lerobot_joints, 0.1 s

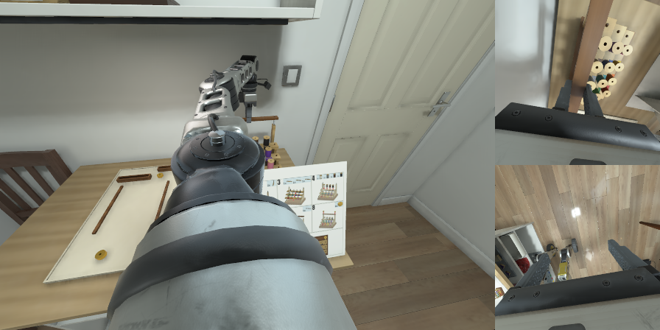R joints 101 71 -93 114 -84 95 -137, 387 -315 264, 0 0 -100, 0 -100 0, 110. L joints 89 92 -77 31 79 -97 -62, 181 781 249, -1 0 -100, -1 -100 0, 23. Torso joints 471. Base. Head 80 39. Camera 55 84 555, 13 77 -63, 98 -17 0
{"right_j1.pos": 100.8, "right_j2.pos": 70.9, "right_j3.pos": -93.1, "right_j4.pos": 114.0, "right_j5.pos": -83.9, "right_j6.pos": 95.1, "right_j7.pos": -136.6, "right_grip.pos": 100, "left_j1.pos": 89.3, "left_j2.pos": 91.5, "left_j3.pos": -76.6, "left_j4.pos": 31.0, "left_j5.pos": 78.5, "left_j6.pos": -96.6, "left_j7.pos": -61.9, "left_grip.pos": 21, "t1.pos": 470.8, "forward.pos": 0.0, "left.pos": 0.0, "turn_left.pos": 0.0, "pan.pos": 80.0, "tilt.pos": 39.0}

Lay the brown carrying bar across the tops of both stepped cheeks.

{"right_j1.pos": 100.8, "right_j2.pos": 70.9, "right_j3.pos": -93.1, "right_j4.pos": 114.0, "right_j5.pos": -83.9, "right_j6.pos": 95.1, "right_j7.pos": -136.6, "right_grip.pos": 100, "left_j1.pos": 87.8, "left_j2.pos": 91.8, "left_j3.pos": -78.4, "left_j4.pos": 31.3, "left_j5.pos": 81.4, "left_j6.pos": -95.0, "left_j7.pos": -61.7, "left_grip.pos": 0, "t1.pos": 470.8, "forward.pos": -0.2, "left.pos": 0.0, "turn_left.pos": 0.0, "pan.pos": 79.9, "tilt.pos": 39.0}
